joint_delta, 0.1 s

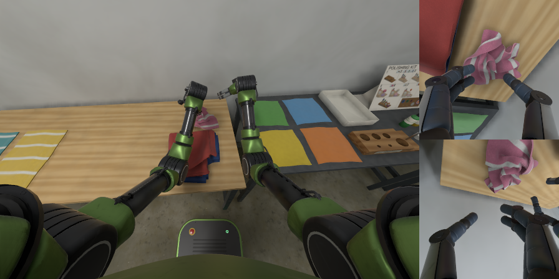R joints -7 40 85 -8 -72 -109, 805 -82 1019, 47 55 -69, -69 72 10, 40, tips 0 -29 146, 12 28 147, -12 28 146. L joints -17 38 85 -30 -79 -142, 740 88 959, 23 1 -97, 88 43 22, 50, tips 0 34 146, 12 -33 147, -12 -33 146. Torso joints 538. Base. Head 0 54. Camera 108 0 1534, 58 0 -82, 0 -100 0

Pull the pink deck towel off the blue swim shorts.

R468494493468493298500t500500500i500500500m500499500 L522497499513518481499t500500500i500500500m500499500 B500500500 E499500
